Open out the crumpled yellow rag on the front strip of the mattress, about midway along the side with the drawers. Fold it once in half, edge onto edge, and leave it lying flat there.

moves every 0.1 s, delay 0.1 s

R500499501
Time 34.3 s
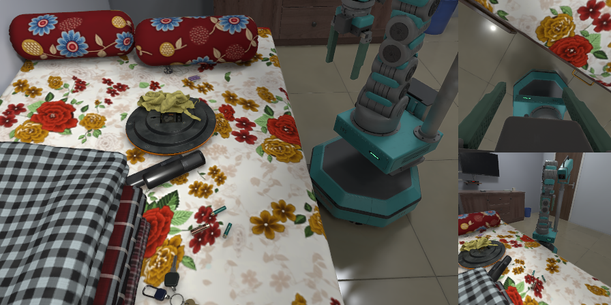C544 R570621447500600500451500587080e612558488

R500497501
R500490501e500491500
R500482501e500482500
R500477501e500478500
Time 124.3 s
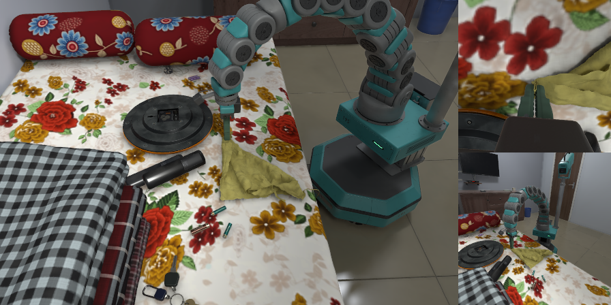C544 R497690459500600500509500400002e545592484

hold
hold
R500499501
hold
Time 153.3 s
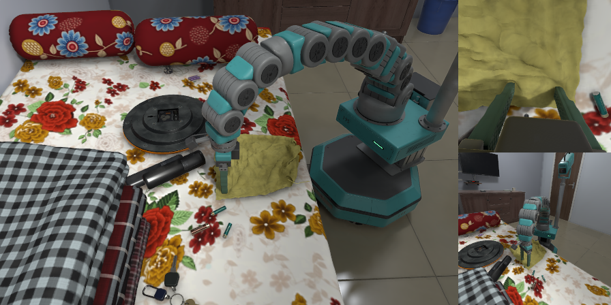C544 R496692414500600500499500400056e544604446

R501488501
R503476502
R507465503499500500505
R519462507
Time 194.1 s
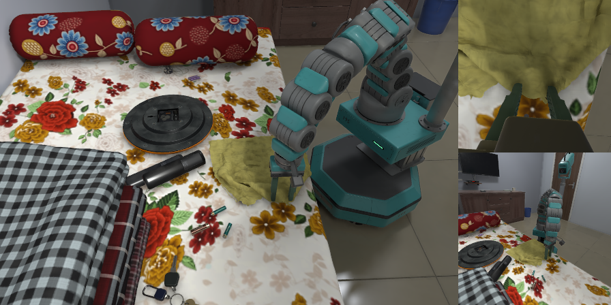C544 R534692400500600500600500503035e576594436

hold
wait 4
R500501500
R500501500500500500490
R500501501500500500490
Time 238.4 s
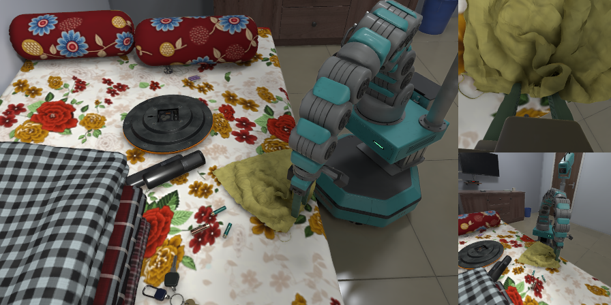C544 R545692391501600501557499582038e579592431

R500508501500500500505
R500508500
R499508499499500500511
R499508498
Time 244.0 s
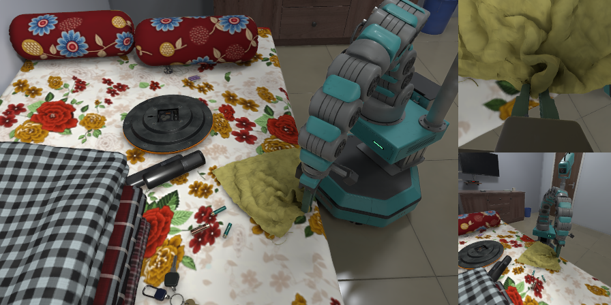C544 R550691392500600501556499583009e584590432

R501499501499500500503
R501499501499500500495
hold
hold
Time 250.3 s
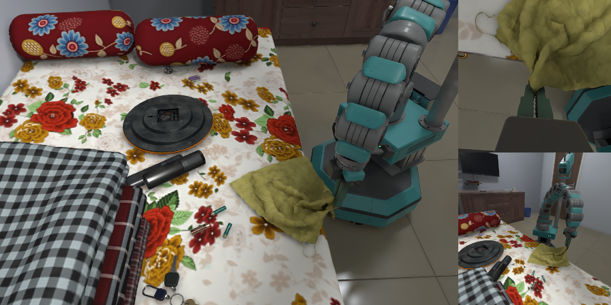C544 R565676385500600500492500600003e596582432

R488478503500517501500
R488480501501516503500
R490483501502515505500
R490486502503515506500
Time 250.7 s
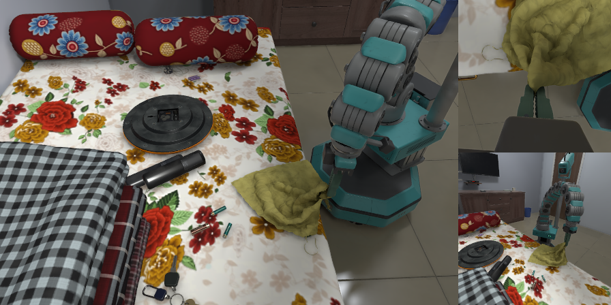C544 R559667385497600501517499598003e594579433

R489486502502515506500
R489486502502515506500
R490486503503516506500
R490486501503516507500
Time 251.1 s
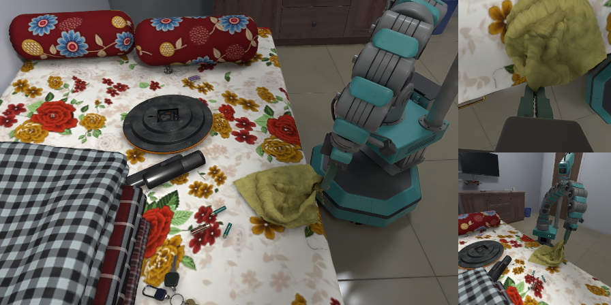C544 R555661386489599507540498592003e595579432

R490486501503515507500
R491487502502513505500
R491487501501512505500
R494491503502509503500
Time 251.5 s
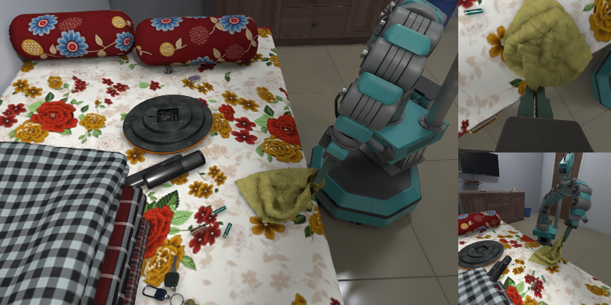C544 R550656386482597513559499581003e594581429

R497494501501505502500
R499497501500503501500
hold
R500500501
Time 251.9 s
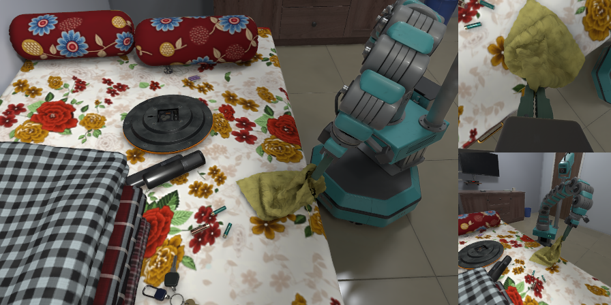C544 R549654387481597516565500576003e593581428

hold
hold
hold
hold
hold
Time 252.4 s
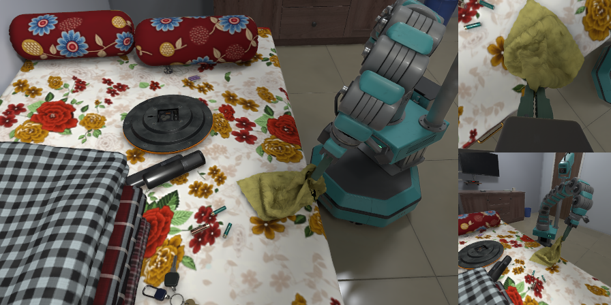C544 R549654386481597516565500576003e593582427

hold
R499499500500502500500
R498500497499504499500
R496501494497507498500
R494501490496511497500
R494501487495514497500
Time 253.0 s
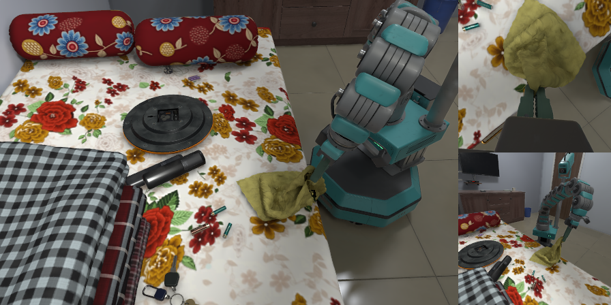C544 R548655385483597516569500572003e590583426

R493504487495515496500e480511491
R493505488494515496500
R494508488494516496500
R495513490494516497500
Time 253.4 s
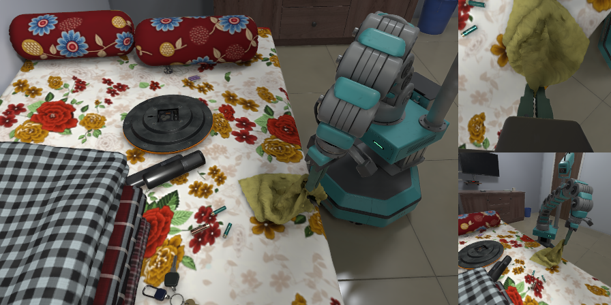C544 R545656379492599511583500555003e581588423

R496517491494515498500
R497516493494514498500
R497515495495513498500
R498511496496509499500
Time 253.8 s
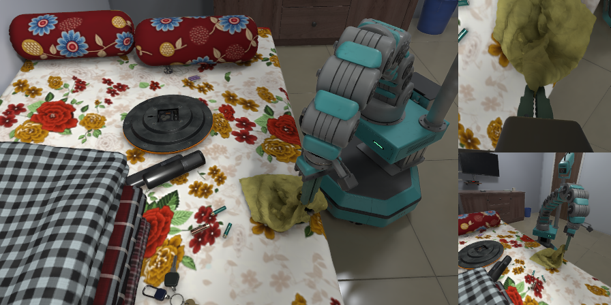C544 R543663375498600504594500535003e576591423

R499507498498505500500
R500503500499503500500
R500500501499501500500
hold
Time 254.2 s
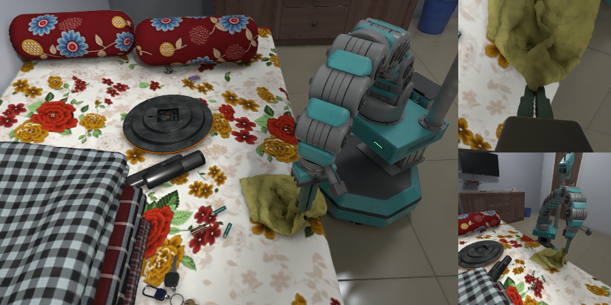C544 R542667373500600501597500525003e575591424

hold
hold
hold
R500501506
R499503512
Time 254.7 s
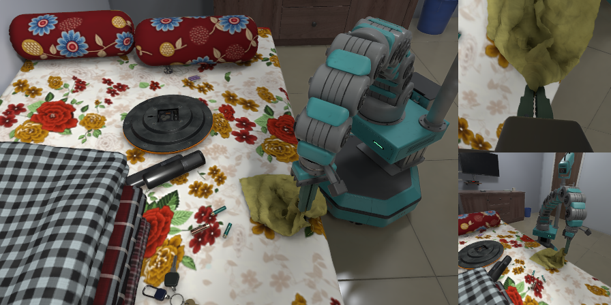C544 R542667374500600500597500525003e575591424

R498505520
R498508525
R499512525
R500519521
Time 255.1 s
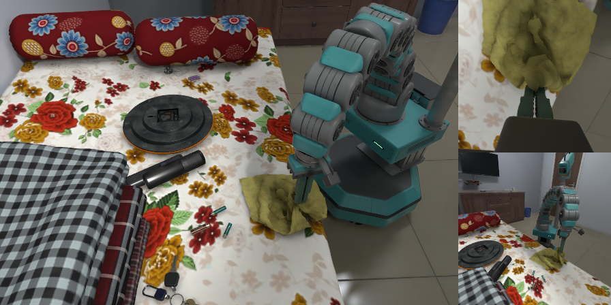C544 R541671382500600500597500525003e577587430

R502523516
R503524510
R504525505
R503522499
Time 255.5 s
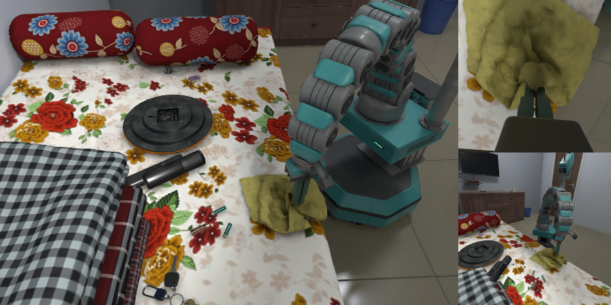C544 R542682388500600500597500525003e577587433

R503518498
R503512497
R501505498
hold
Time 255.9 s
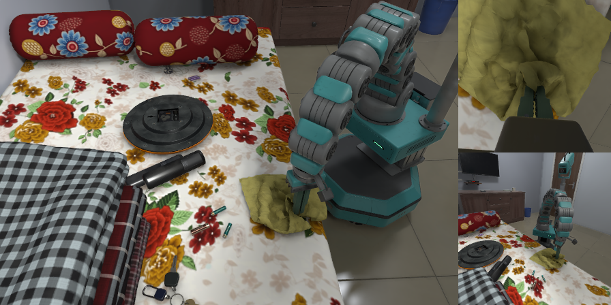C544 R543689387500600501597500525003e577591430

hold
hold
hold
R500492498
R500484495
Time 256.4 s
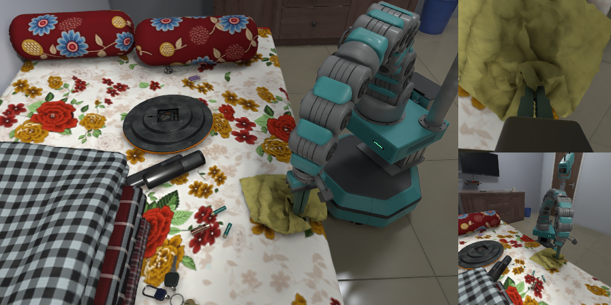C544 R543689387500600500597500525003e577592430

R499473491
R497465488
R496459485499501499500
R495459484500503499500
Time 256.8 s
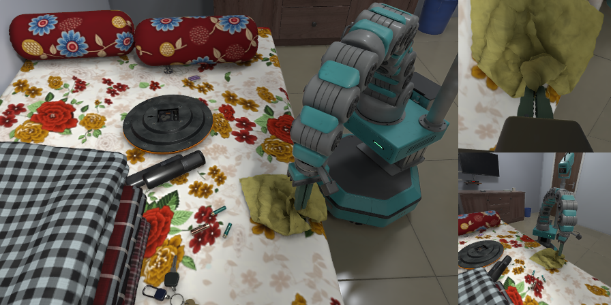C544 R542676382500600500597500525003e577589430

R494463484500505499500
R493468484500507500500
R493474487500507500500e492513484
R495482491500506500500
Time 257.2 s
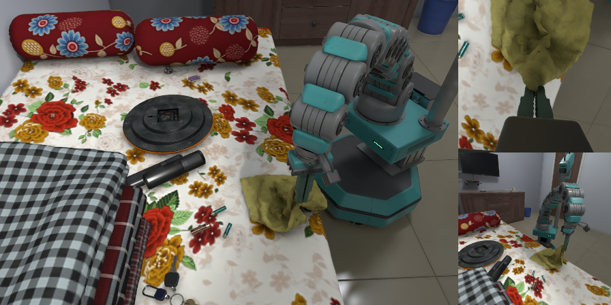C544 R539660375500600499598500518003e574589426

R498490495
R499495499
hold
hold
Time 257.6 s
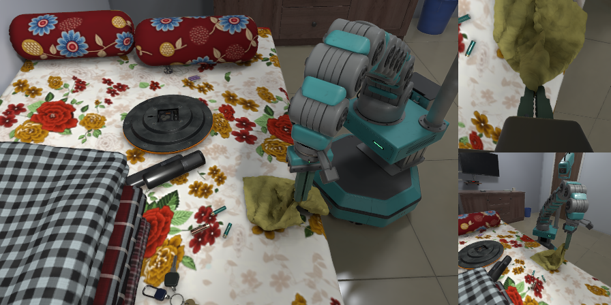C544 R539657372500600500599500514003e572592422

hold
hold
hold
hold
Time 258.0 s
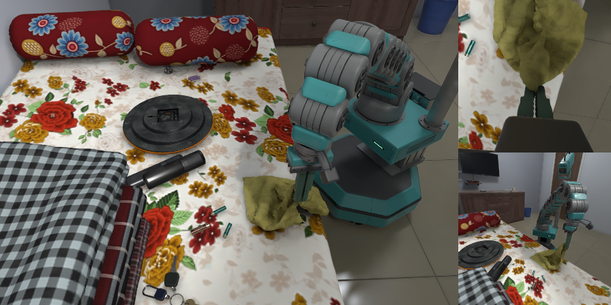C544 R539657372500600500599500514003e572593422

hold
hold
hold
hold
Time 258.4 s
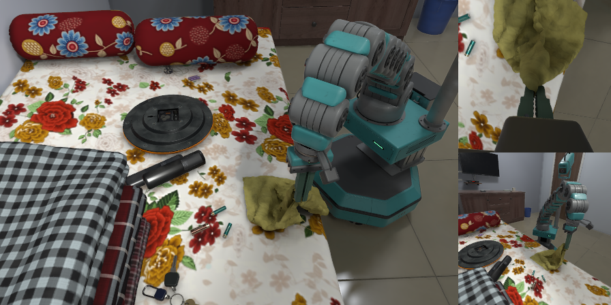C544 R539657372500600500599500514003e572593422

hold
hold
R499502504500501500500
R498505509
R497509516
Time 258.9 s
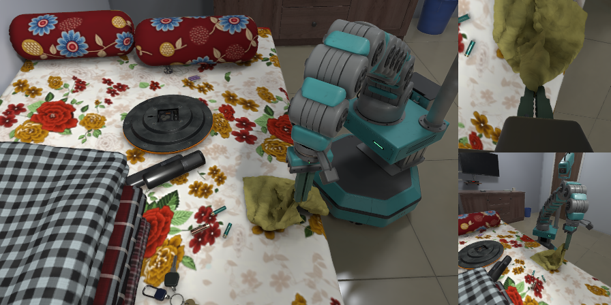C544 R538658373500600500599500513003e572592423

R496512522
R495512525500500500500
R495512527
R495512525
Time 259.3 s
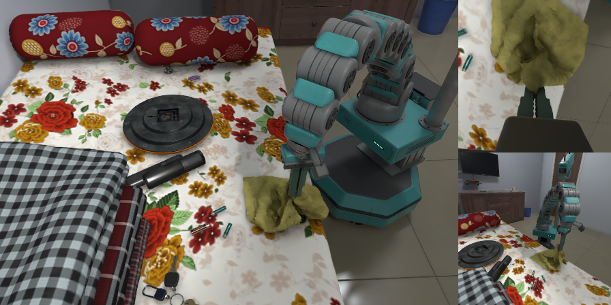C544 R537663381500600500599500513003e573587429

R496514524
R497518522
R497518518
R499515514
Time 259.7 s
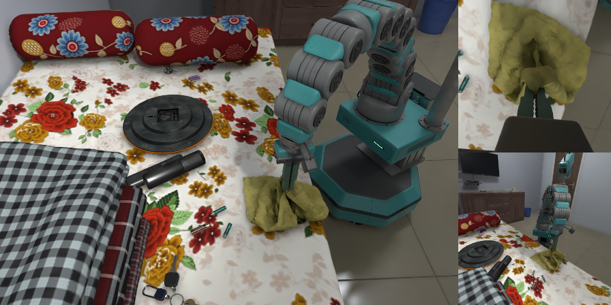C544 R535670391500600500599500513003e572585437

R499509509
R500504505
hold
hold
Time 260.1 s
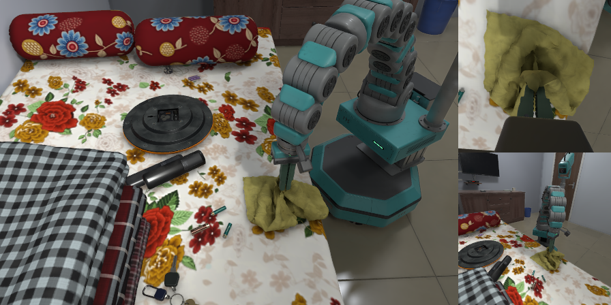C544 R534675395500600500599500513003e572585439

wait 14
R500505503
R499512505
R499519505
R499522503
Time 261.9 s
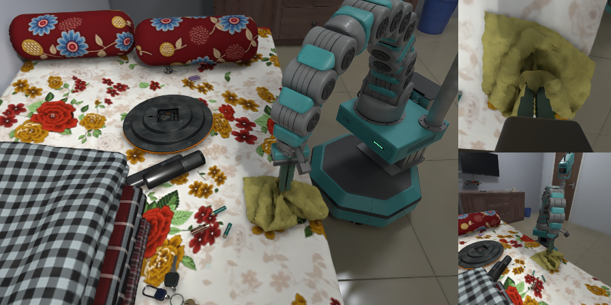C544 R534678396500600500599499513003e572586439

R501520501
R501514499
R500507499
R500501500
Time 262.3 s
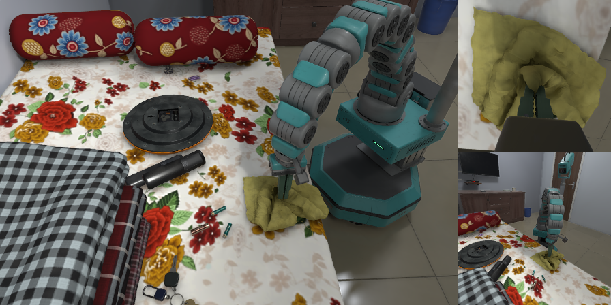C544 R534687397501600500599499513003e570590438

hold
hold
hold
R500499500500500500522
hold
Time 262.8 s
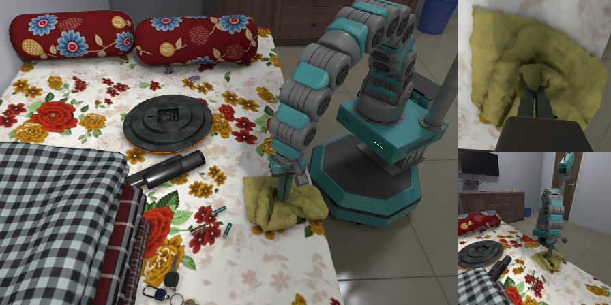C544 R534687396500600500599500513003e570590438

hold
hold
hold
hold
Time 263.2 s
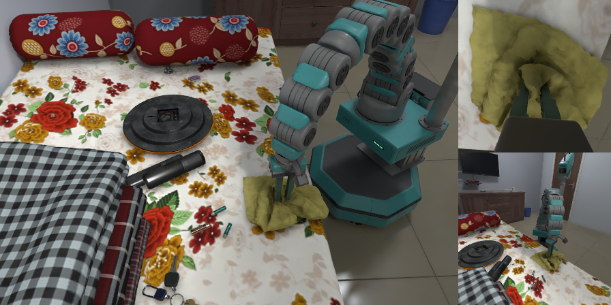C544 R534687396500600500599500513020e570590437

hold
hold
R500493501
R499485502500500500507
R494476503
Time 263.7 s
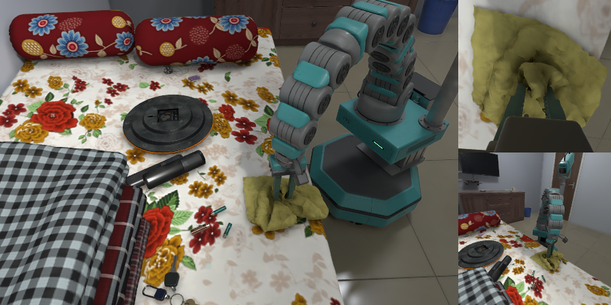C544 R534685396500600500599500513025e570589438

R487473506500500500525
R476483512500500500500
R468495514499500501517
R473501513
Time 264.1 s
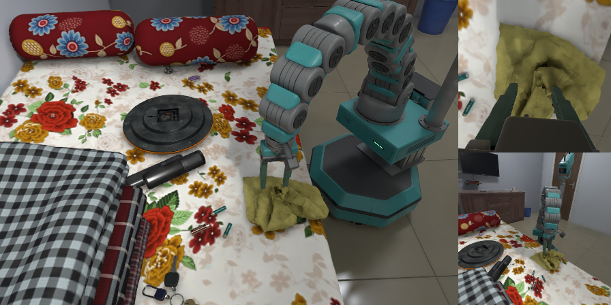C544 R526677400500600500599500513053e568587441

R483501509
R493499504
hold
hold
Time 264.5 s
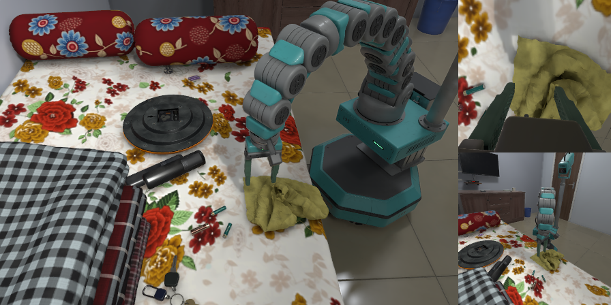C544 R519678403500600499599500513056e562589443

hold
R502502506500501500500
R503506513500503500495
R506512522501505499500
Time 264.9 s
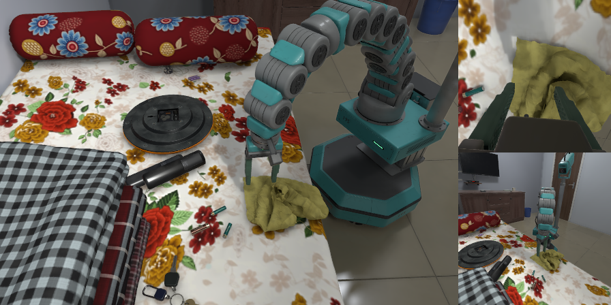C544 R520679404499600500599501512056e562588443

R507517526501506499494
R506520520500505500500
R504521512
R501518505500501500500
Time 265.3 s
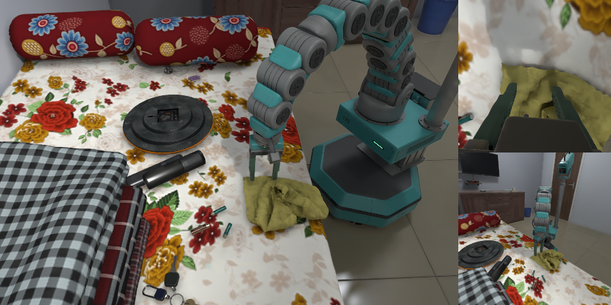C544 R522687413500600500600500505050e563588449

R500514502
R500507501
hold
hold
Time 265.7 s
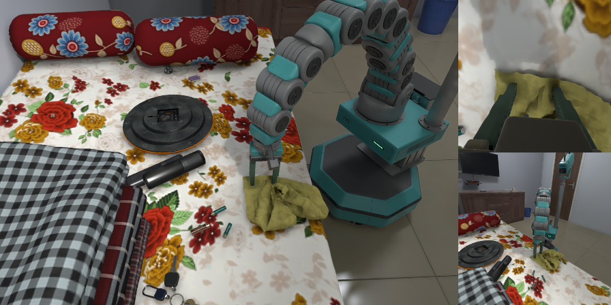C544 R523692414500600500600500504050e562590448

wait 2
R500500500
R499502501
R497502506
R495503511
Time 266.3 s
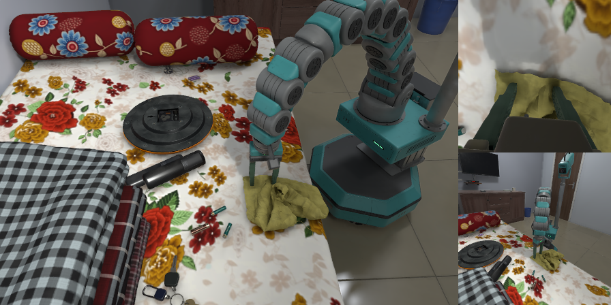C544 R522692414500600500600500504050e562591448

R492503518
R490502523
R489502526
R489502527
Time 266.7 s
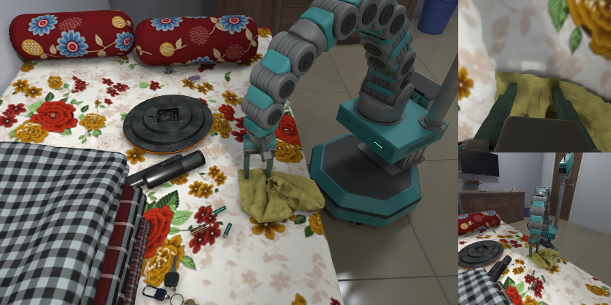C544 R518692421500600500600500504050e559590453

R489502526
R489502526
R489502526
R489502527
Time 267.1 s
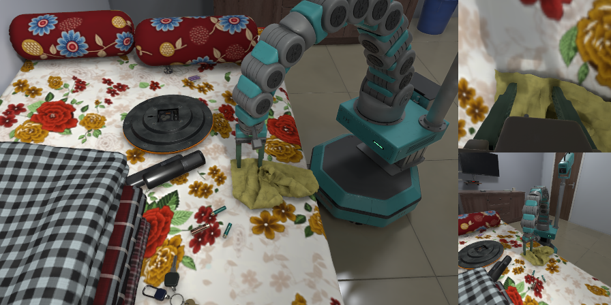C544 R513692432500600500600500504050e556589461

R489502526
R489502526
R489502526
R489502526
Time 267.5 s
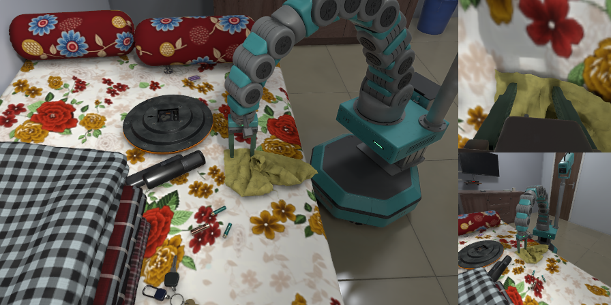C544 R508692443500600500600500504050e552589468

R489502526
R489502525
R491502521500500500500
R494502515
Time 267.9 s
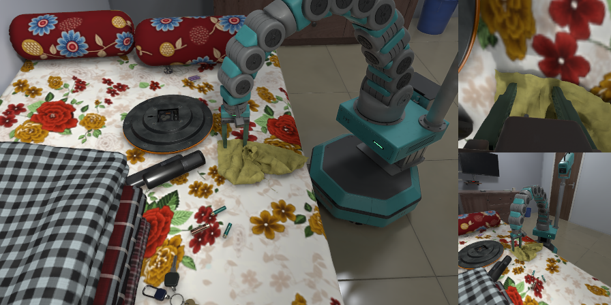C544 R503692453500600500600500504050e549589476

R498502509
R500502504
hold
hold
hold
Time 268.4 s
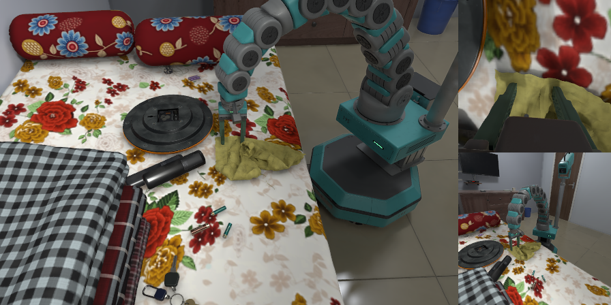C544 R501692456500600500600500504050e548589479

hold
R501494501
R502488499
R507478493
R512471484500500500504
R519476472
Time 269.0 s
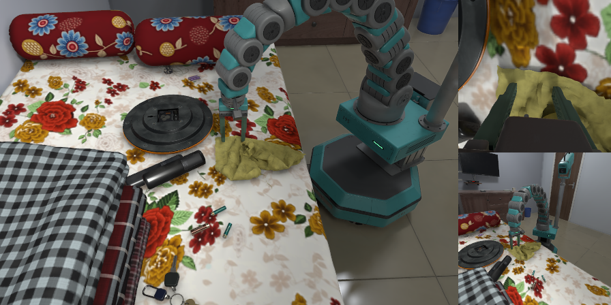C544 R502687454500600500600500504050e550586478

R525485462500500500507
R528489457
R528489458500500499506
R526490461
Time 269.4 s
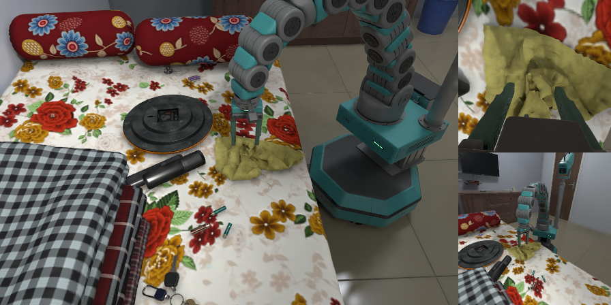C544 R512679439499600500600501504057e559581468

R523491465
R517493474
R510495484
R504497493
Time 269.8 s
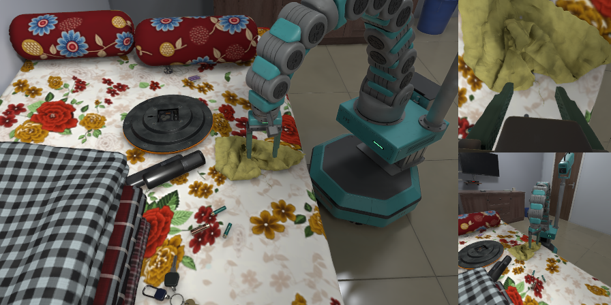C544 R522676424500600501600500504059e566580458

hold
hold
R500500501500498500500
R500500501500495500496
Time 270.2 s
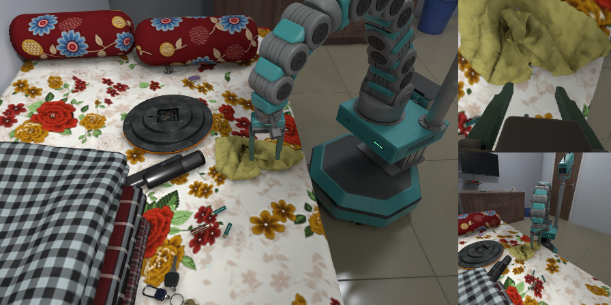C544 R523675422500600500600500504059e566580457

R499501501500492500500
R498502501500488500491
R497503501500485500500
R497503501500484500489
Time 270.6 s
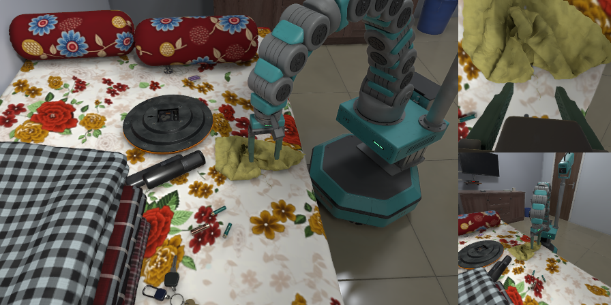C544 R523676422500600501599500516057e566580456

R497503501500484500500
R498503500499483500495
R498503500499483500500
R497503501500484500495
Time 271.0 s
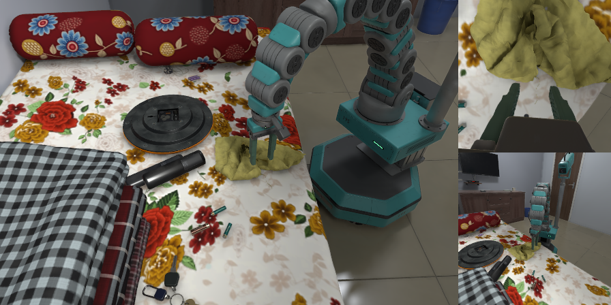C544 R521678422500600500592500540041e564582457

R497503501500484501500
R497503501500483501495
R497503501500483500500
R497503500500484500497
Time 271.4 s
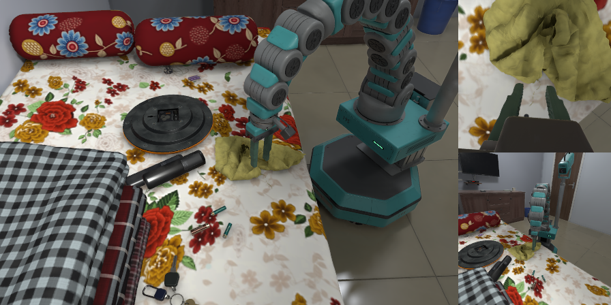C544 R520679422500600500579500562031e563583457

R498503500500485500500
R498502501500486500500
R498501501499490500500
R499500501499495500500
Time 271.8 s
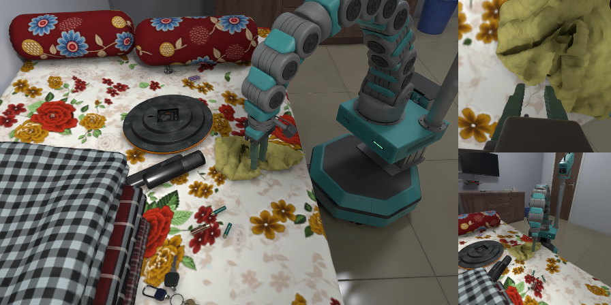C544 R519681422500600501562500579028e561584457

R500500501500498500500
hold
hold
hold
